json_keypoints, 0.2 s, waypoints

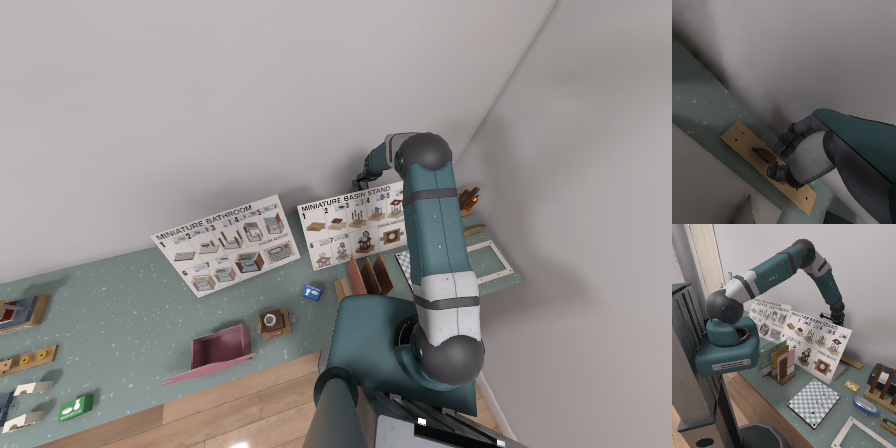R 631 196 112, -24 -21 -95, 83 45 -31, 21, tips 15 29 125, 24 65 126, 6 64 126. Base. Head 12 60. Camera 5 188 903, 49 11 -86, 22 -98 0
{"arm": {"points": [660.0, 221.7, 225.7, 614.1, 186.9, 118.5, 648.0, 205.3, 105.7], "thumb": [15.4, 28.9, 124.6], "index": [23.7, 64.8, 125.9], "middle": [6.5, 64.3, 125.7]}, "base": [0.0, 0.0, 0.000], "head": [0.218, 1.044]}

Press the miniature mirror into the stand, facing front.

{"arm": {"points": [659.3, 221.7, 221.1, 615.4, 187.4, 112.9, 649.3, 205.7, 100.9], "thumb": [15.5, 28.9, 124.6], "index": [23.8, 64.7, 125.9], "middle": [6.5, 64.5, 125.8]}, "base": [0.3, 0.0, 0.000], "head": [0.220, 1.044]}
